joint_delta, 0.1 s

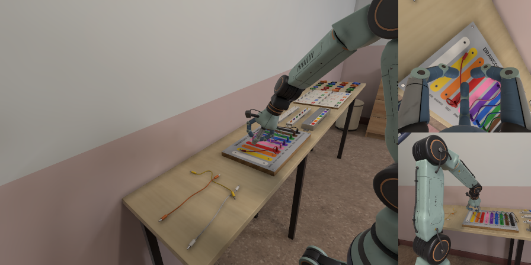R joints 22 -3 123 41 31 16, 437 -96 86, 44 11 -89, 36 -93 6, 25, tips 0 -20 133, 18 10 133, -18 11 132. Torso joints 87. Base. Camera 53 584 495, 66 -62 -42, -72 -69 -9

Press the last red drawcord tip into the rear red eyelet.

R488510519602462234500t500500500i500500500m500500500 B500500500
